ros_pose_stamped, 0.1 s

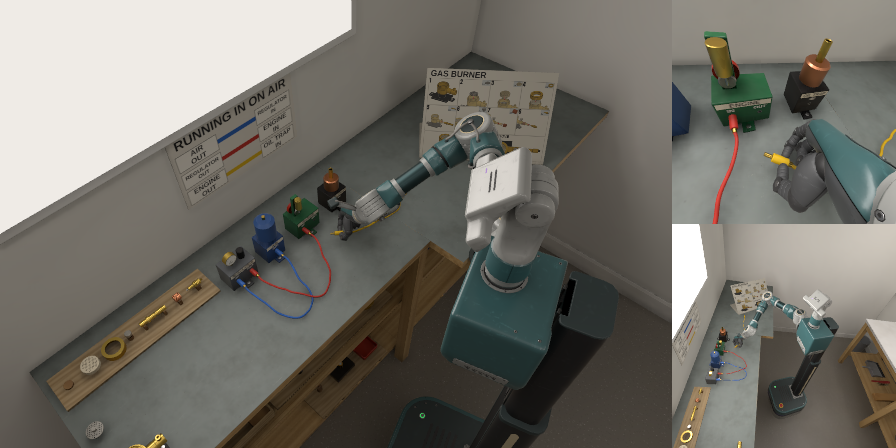R 517 -276 28, 19 34 -92, 54 -82 -19, 2, tips 18 35 106, 19 57 108, 7 46 62, -10 43 56, -22 42 51. Base. Camera 74 571 1227, 30 -56 -77, -89 -45 -3
pose: {position: {x: 0.5168, y: -0.2763, z: 0.0282}, orientation: {x: -0.943, y: -0.266, z: -0.139, w: 0.141}}
gripper: {position: 0.0015}
thumb: {thumb_x: 0.0176, thumb_y: 0.0345, thumb_z: 0.1058}
index: {index_x: 0.0193, index_y: 0.0565, index_z: 0.1081}
middle: {middle_x: 0.0066, middle_y: 0.0455, middle_z: 0.0621}
ring: {ring_x: -0.0103, ring_y: 0.0434, ring_z: 0.0561}
little: {little_x: -0.0222, little_y: 0.0421, little_z: 0.0508}
base: {forward: 0.0000, left: 0.0000, turn_left: 0.000}

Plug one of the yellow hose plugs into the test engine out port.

pose: {position: {x: 0.5147, y: -0.2721, z: 0.0289}, orientation: {x: -0.959, y: -0.188, z: -0.142, w: 0.155}}
gripper: {position: 0.0000}
thumb: {thumb_x: 0.0186, thumb_y: 0.0405, thumb_z: 0.1038}
index: {index_x: 0.0203, index_y: 0.0494, index_z: 0.1041}
middle: {middle_x: 0.0066, middle_y: 0.0455, middle_z: 0.0622}
ring: {ring_x: -0.0104, ring_y: 0.0437, ring_z: 0.0561}
little: {little_x: -0.0217, little_y: 0.0421, little_z: 0.0507}
base: {forward: -0.0001, left: 0.0000, turn_left: 0.000}
